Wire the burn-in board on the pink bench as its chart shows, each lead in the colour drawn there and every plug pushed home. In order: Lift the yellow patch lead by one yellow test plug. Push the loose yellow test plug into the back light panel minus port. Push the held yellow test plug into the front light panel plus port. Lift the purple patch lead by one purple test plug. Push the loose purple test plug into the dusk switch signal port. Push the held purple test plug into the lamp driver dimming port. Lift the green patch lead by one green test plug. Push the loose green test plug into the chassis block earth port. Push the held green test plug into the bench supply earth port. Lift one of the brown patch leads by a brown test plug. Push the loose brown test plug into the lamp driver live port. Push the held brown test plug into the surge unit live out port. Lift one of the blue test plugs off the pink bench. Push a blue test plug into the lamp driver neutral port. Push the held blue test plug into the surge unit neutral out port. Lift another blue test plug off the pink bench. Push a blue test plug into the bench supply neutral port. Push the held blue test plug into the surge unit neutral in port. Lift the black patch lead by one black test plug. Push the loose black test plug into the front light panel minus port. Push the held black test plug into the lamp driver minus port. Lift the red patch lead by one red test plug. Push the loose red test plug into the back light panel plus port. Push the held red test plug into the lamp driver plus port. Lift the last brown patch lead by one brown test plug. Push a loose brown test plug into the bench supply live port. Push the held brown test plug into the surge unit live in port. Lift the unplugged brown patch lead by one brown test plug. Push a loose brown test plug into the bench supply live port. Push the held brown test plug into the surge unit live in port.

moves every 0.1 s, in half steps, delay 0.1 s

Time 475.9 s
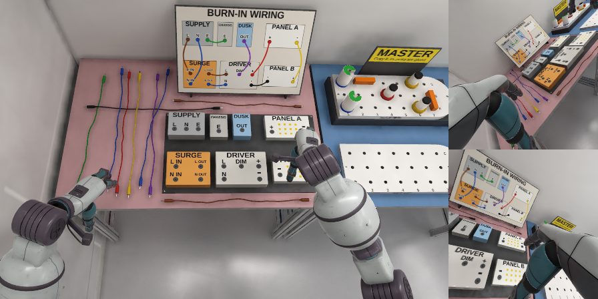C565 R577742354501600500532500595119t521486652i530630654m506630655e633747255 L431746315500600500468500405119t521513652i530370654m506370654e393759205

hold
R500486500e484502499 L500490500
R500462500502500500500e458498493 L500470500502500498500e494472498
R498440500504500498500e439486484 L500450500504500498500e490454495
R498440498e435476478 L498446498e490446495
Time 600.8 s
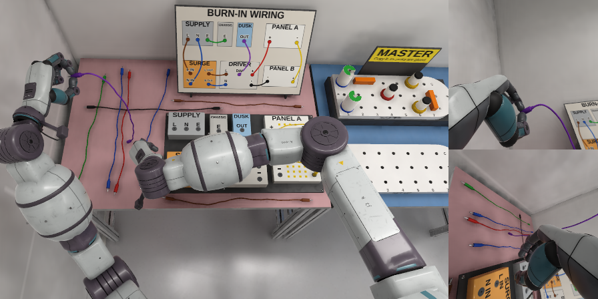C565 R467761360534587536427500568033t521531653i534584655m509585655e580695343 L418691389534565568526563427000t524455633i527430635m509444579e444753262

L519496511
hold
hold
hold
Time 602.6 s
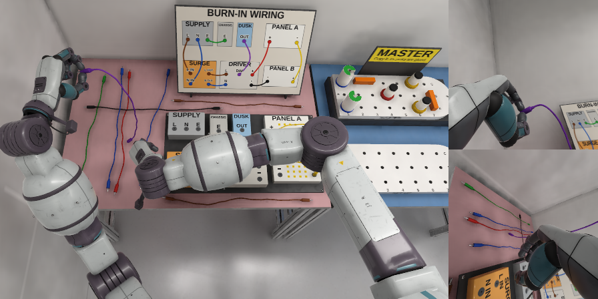C565 R467761360534587536427500568033t521531653i534584655m509585655e580695343 L422691392535565567524563426000t524455633i527430635m509444579e445753264

R431530507504500523500
R410536512507502533500e462544477 L497500501
R396546521508502541500e457554471
R399552535511502545500e465568468
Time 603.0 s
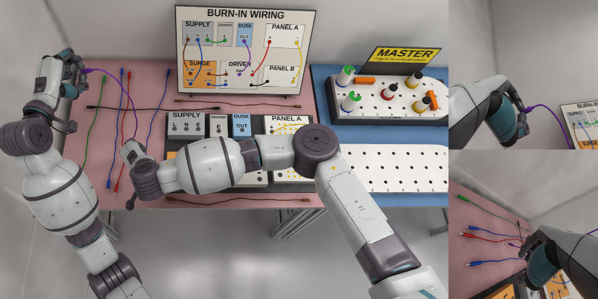C565 R454767361521590539429487569033t521531653i534584655m509585655e574701339 L423691392535565567524563426000t524455633i527430635m509444579e445753264

R426556562510502547500e494598466
R460556585511502545500e517596472
R487554591509500533500
R496554575509500522500
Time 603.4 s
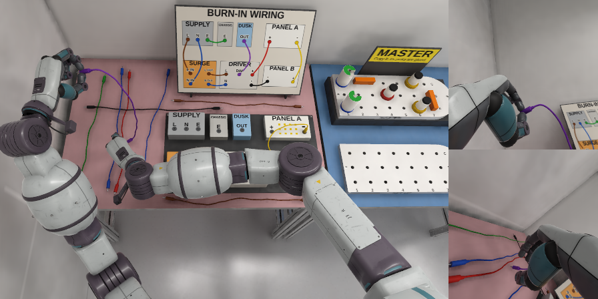C565 R437777373496590544438464569033t521531653i534584655m509585655e570717333 L422691391535565567524563426000t524455633i527430635m509444579e445753264

R496554556506500513500
R497554542e498552476
R498544533e499546478
R502540524e497532484
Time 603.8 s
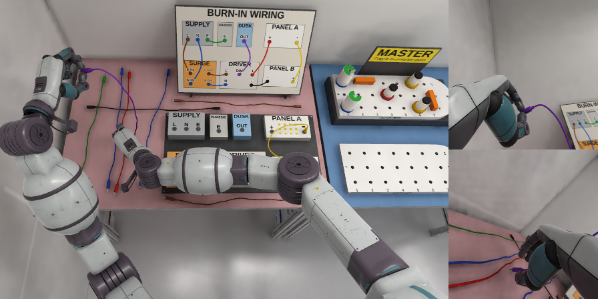C565 R436788386488587547441455568033t521531653i534585655m509585655e571726329 L422691392535565567524563426000t524455633i527430635m509444579e445753264

R502518518501500503500e498510493
R502506507e501502496
Re503500499
R501504498
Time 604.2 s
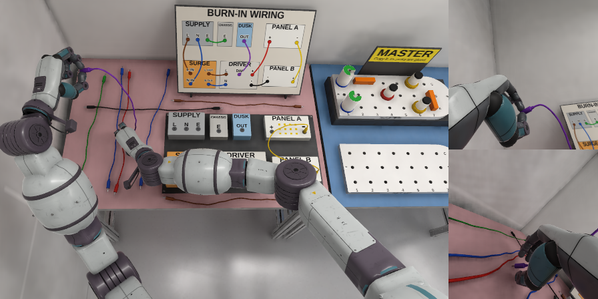C565 R436792389487587547442455568033t521531653i534585655m509585655e570730327 L422690392535565567524563426000t524455633i527430635m509444579e445753264

hold
hold
hold
hold
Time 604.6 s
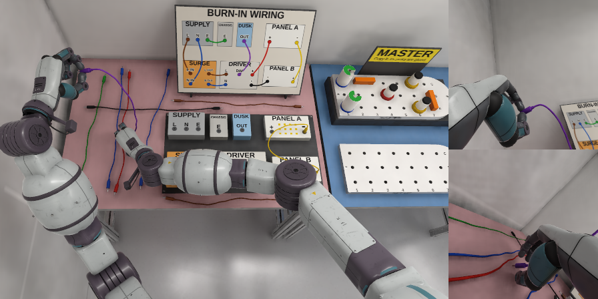C565 R436793389487587547442455568033t521531653i534585655m509585655e570730327 L422691392535565567524563426000t524455633i527430635m509444579e445753264

hold
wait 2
R500504500 Li503513492
R500508500t500504500i500498500m500497500
Rt500507500i500495500m500494500
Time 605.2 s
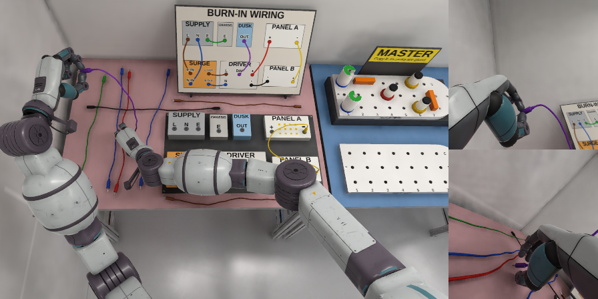C565 R436793389487587547442455568033t521531653i534584655m509585655e570730327 L422691392535565567524563426000t524455633i529431635m509444579e445753264

Ri500495500
Rt500505500i500495500m500494500
Rt500504500i500495500m500494500
Rt500504500i500495500m500494500
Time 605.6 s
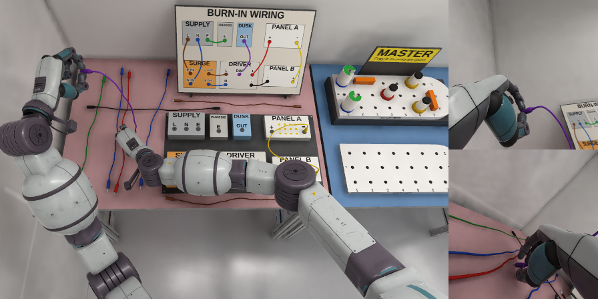C565 R436794389487587547442455568019t522539653i534578655m509577655e570730326 L422691392535565567524563426000t524455633i530431635m509444579e445753264

Rt500505500i500494500m500494500
Rt500505500i500494500m500494500
Rt500505500i500494500m500494500
Rt499500500i500494500m500498499
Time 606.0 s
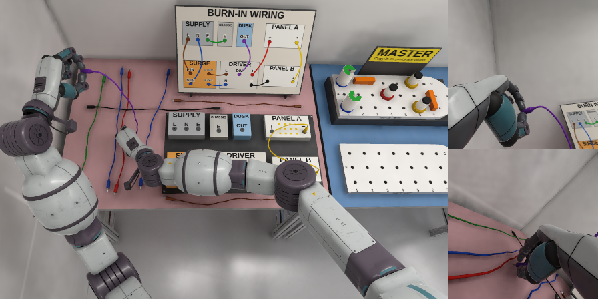C565 R436794389487587547442455568006t522544654i534571655m509570655e570730326 L422691392535565567524563426000t524455633i530431635m509444579e445753264

Ri500494500
Rt500505498i499499499m500496498 Lt503490496
Rt501510497i499499498m500495498
hold
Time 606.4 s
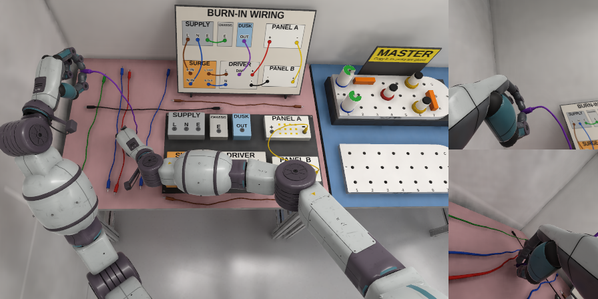C565 R436794389487587547442455568003t522544653i534566655m509569655e570730326 L422691392535565567524563426000t525455633i530431635m509444579e445753264

Rt500508498
hold
Rt499506498
hold
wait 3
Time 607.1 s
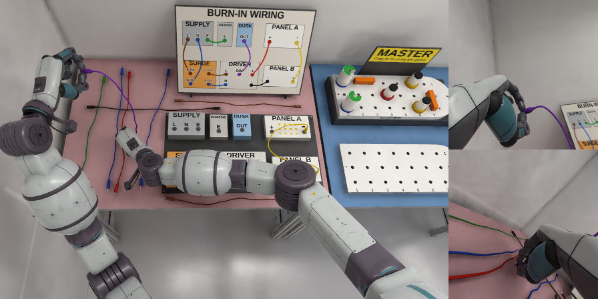C565 R436794389487587547442455568002t523545653i534567654m510569655e570730326 L422691392535565567524563426000t525455633i530431635m509444579e445753264

hold
Lt504490496i500513491
R500488500
R500468500499498497500
R504436501496498494500 Li503512492
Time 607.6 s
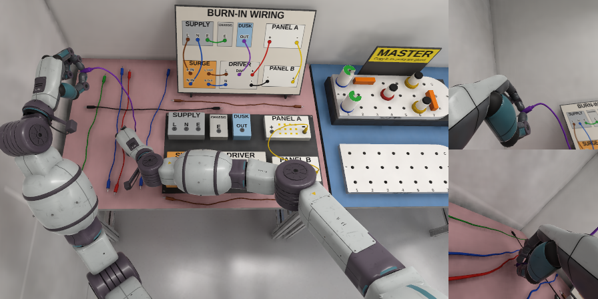C565 R436793389487587547442455568002t523545653i534567654m510569655e570730327 L422691392535565567524563426000t526456633i527431635m509444579e445753264

R512406502493496491500e518438537
R535392504490496488500t498507498m499495498e538426548 L510504502
R569396509488496485500t498508498m499494498e567424555 L528508504502498501500
R605424511487496482500t499509498i499498500e596440553 L555518507506496500500
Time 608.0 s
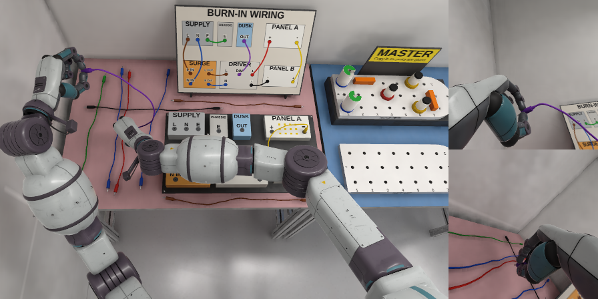C565 R441774389492590543437462568002t522546653i534567654m509569655e574720333 L423691392535565568524563427000t527455633i531431635m509444579e445753264

R627446515488496485500t499509497e615452547 L583520512510494502500e564550500
R637464517488496485500m499493497e623460537 L603528515510492502500e584558499
R641476516488496485500e624464527 L617534518513490500500e592562494
R641476516488496485500e625462521 L621540519515490499500e572558473
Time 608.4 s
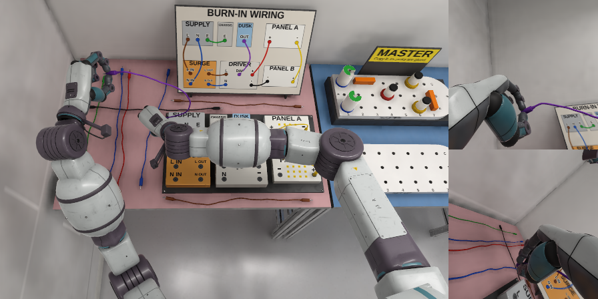C565 R466764392500593536432473568001t522546653i533567654m509568655e596710343 L440696394532561573528568432000t527456633i531431635m509444579e457762264

R640478513488496485500e623460513 L620546521515490499500e546552455
R640478513488496485500e619458506 L618552520515490501500e533546450
R640476513488496485500e617458501 L618556522515490499500e528538453
R641478516488496485500e615458494 L617560524515490499500e527534457
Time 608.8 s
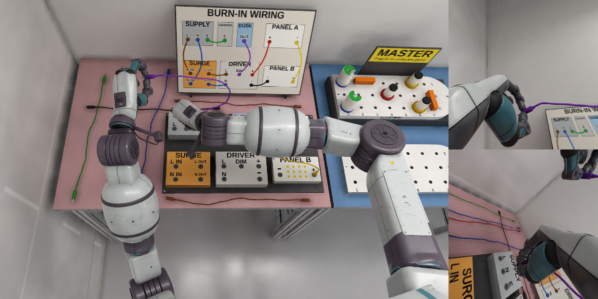C565 R495759394507595530428484567001t522546653i533567654m509568655e621703345 L464705399526553581532574441000t527456633i531431635m509444579e469773257

R641478516488496485500e611460488 L614568525515490499500e533532463
R635486516488498487500t498508498e604464483 L607564523513492500500e544530474
R629494516488498487500e597470480 L595560520513492500500e566530484
R613516516492498488500e580484479 L573546516511494500500e582528492
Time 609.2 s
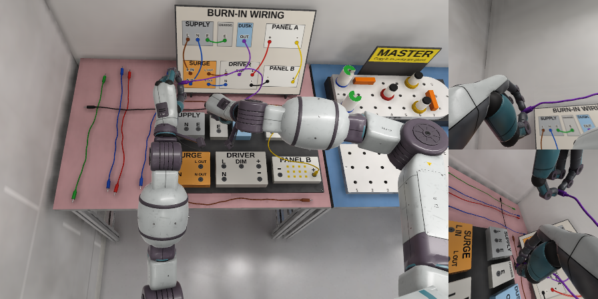C565 R523756397515596524425495566001t522546653i533567654m509568655e644695343 L486717404520545587537579451000t527456633i531431635m509444579e476779249

R591542519493498491500e561502480 L553536513506496500500
R564566517e536516483 L529518509
R538574518497500497500t497507497i500499499m500494497
R520568514499500497500 L497502501
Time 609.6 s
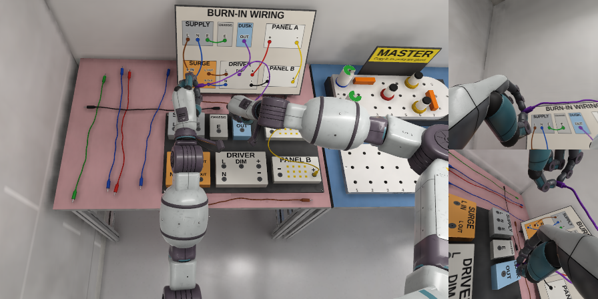C565 R540765400520596520424502565001t522546653i533567654m509568655e657695339 L496723406518541589538581455000t527456633i531431634m509444579e490784248

R508558507
R504538506
R503516503
hold
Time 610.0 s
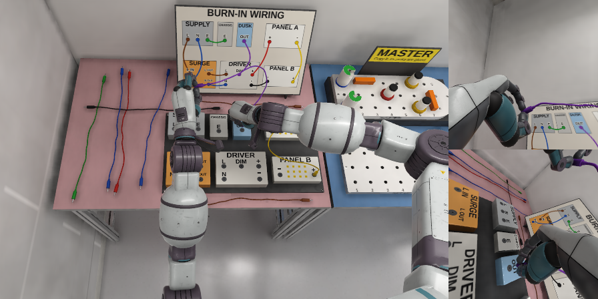C565 R542775402521596520424503565001t522546653i533567654m509568655e658700338 L496723406518541589538581455000t527456633i531431634m509444579e490784248

hold
hold
Rt497509498
hold
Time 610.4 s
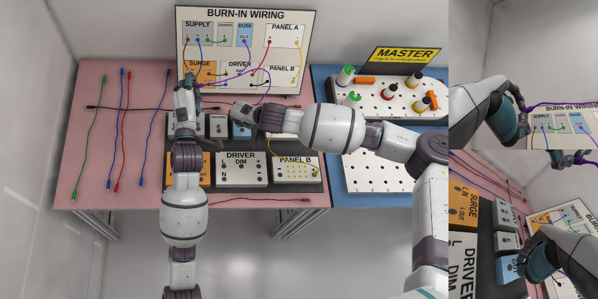C565 R542775402520596520424502565001t522546653i533567654m509568655e658700338 L496723406518541589538581455000t527456633i531431634m509444579e490784248

hold
R496512494504500489500m500493496
R491522490508500479500
R488528491510500478500
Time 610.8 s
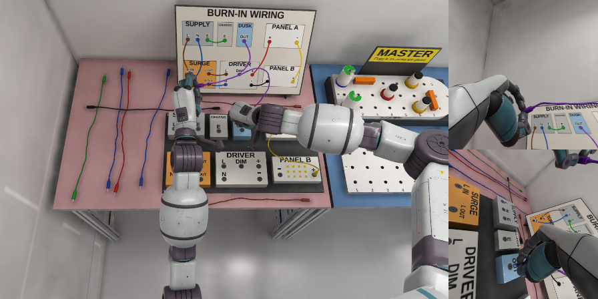C565 R542776401525594522424505565001t521546653i533567654m509569655e657700338 L496723406518541589538581455000t527456633i531431634m509444579e490784248

R492522499508500484500
R499516504503500491500
R502510505
R503512503
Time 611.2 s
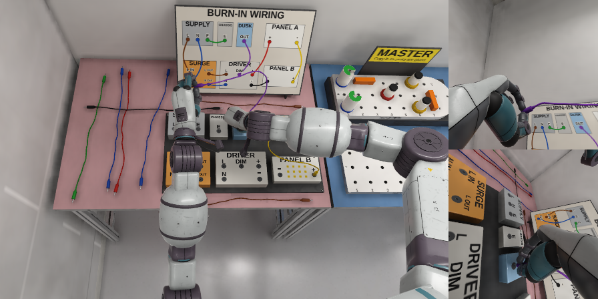C565 R541780401534591525425509566001t521546653i533567654m510569655e650702340 L495723406518541589538581455000t527456633i531431634m509444579e490784248

R500512500
R498508499
hold
hold
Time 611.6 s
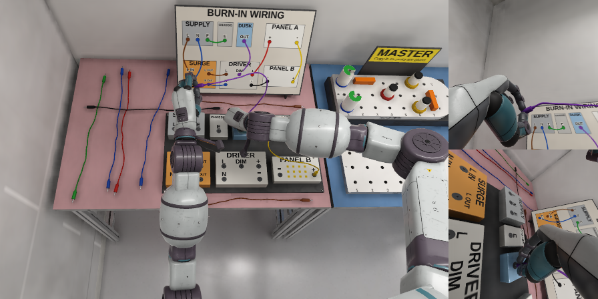C565 R541782401534591525425509566001t521546653i533566653m510569655e650702340 L496723406518541589538581455000t527456633i531431634m509444579e490784248

Lt503489495
hold
hold
L500500500
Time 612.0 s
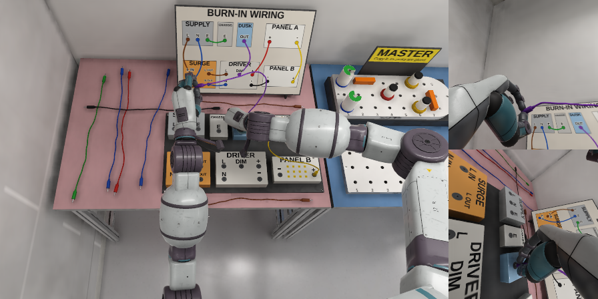C565 R541782401534591525425510566001t521546653i533566653m510569655e650702340 L496723406518541589538581455000t527456633i531431634m509444579e490784248

R500504500t498511496m499491496
R500512500t499513495i500498500e497498501
R500520500t499514495m498490496
R501524503
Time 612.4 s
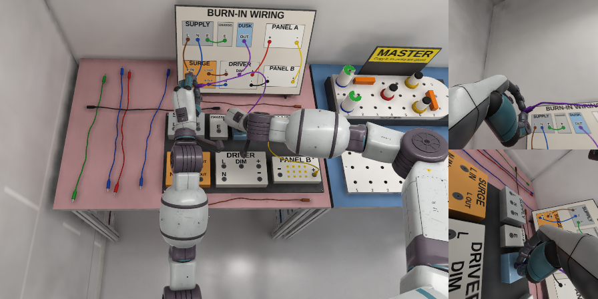C565 R541783401534591526425509566001t521546653i533566654m510569655e650702340 L496723406518541589538581455000t527456633i531431634m509444579e490784248

R502528501500500500500
R502524501
Rt503513496i499497498m500494497
hold
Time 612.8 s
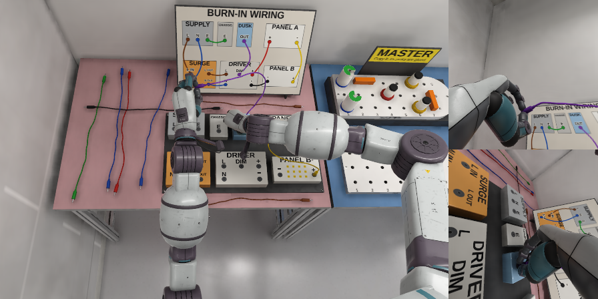C565 R541785401534590526425509566000t520547653i533565654m508566654e649703340 L496723406518541589538581455000t527456633i531431634m509444579e490784248

hold
R499510502t502507498i500502501m501499499
R500506500t501497499i501509501m501508500
R500504500t501490500i502514502m501510500
